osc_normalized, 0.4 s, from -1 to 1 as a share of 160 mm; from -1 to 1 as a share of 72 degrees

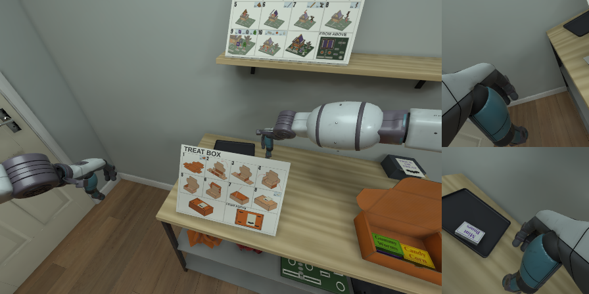R 768 -236 133, -4 0 -100, 100 -7 -4, 62, tips 21 17 153, 30 99 155, 6 99 155. L 531 423 176, 6 0 -100, -100 0 -6, 60, tips 21 -18 153, 30 -98 154, 6 -98 154. Base. Camera 129 -1 706, 76 -1 -65, -1 -100 0

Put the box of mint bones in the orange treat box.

[0.332, 0.598, -0.070, -0.006, -0.020, 0.022, -0.04, 0.000, 0.000, 0.000, 0.000, 0.000, 0.000, 0.000, 0.000, 0.000, 0.000, 0.000, 0.000, 0.000, 0.000, 0.000, -0.02, 0.000, 0.000, 0.000, 0.000, 0.000, 0.000, 0.000, 0.000, 0.000, 0.000, 0.000, 0.000]
